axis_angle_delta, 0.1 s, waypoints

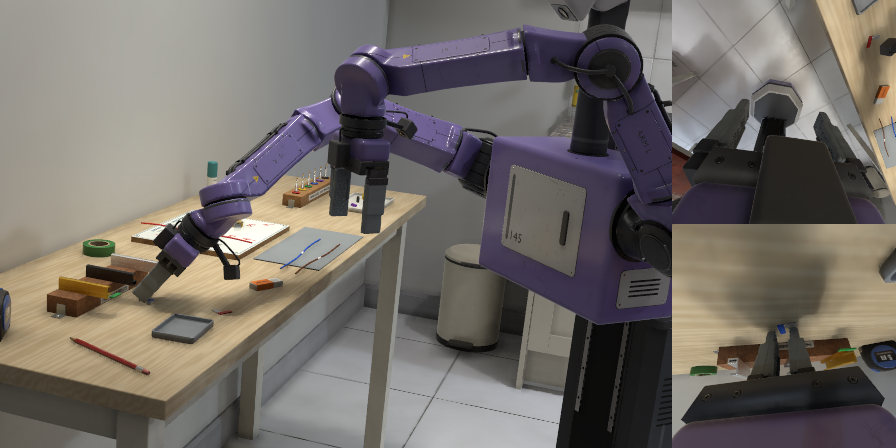R 723 -279 818, 53 -31 -79, 51 86 0, 18. L 489 4 1011, 0 0 -100, 0 -100 0, 94. Camera 1177 1253 1353, -45 -86 -24, -89 45 8

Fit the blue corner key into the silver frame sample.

right position: 0.0 0.0 -0.1; rotation: 0.15 0.35 -0.92 0.2; gripper: 0.6
left position: 0.0 0.0 0.0
